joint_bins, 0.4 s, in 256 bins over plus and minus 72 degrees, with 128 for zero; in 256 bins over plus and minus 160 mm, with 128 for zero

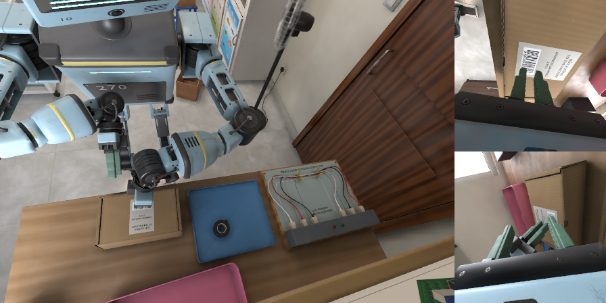R joints 118 15 -104 140 34 -115 32, 417 -58 198, 84 -5 -54, -54 4 -84, 59. L joints 108 21 -87 99 80 -76 -18, 497 -1 124, 10 -25 -96, 99 -8 12, 15. Torso joints 413. Base. Camera 750 85 860, -45 29 -84, 25 95 19

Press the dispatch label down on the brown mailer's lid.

128 128 128 128 128 128 128 138 137 145 134 145 140 119 124 139 128 128 128 128
